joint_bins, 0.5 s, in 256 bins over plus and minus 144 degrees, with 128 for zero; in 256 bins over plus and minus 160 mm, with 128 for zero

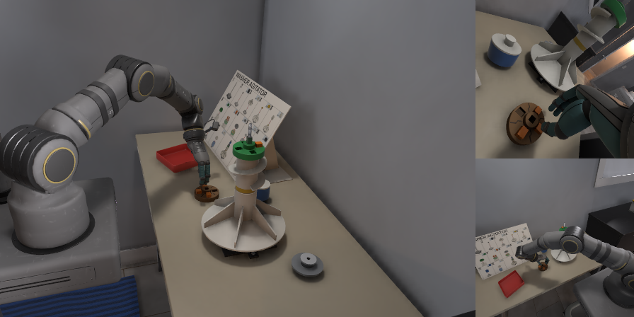R joints -44 63 6 63 -30 85 149, 425 276 66, 0 -1 -100, 0 -100 1, 22, tips 13 22 104, 18 56 105, 4 57 105. Torso joints 499. Base. Camera 193 -678 657, 30 83 -47, 95 -31 5

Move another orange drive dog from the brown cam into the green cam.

128 130 128 127 128 127 129 70 128 128 128 128 128 128 128 128 128 128 128 128 128
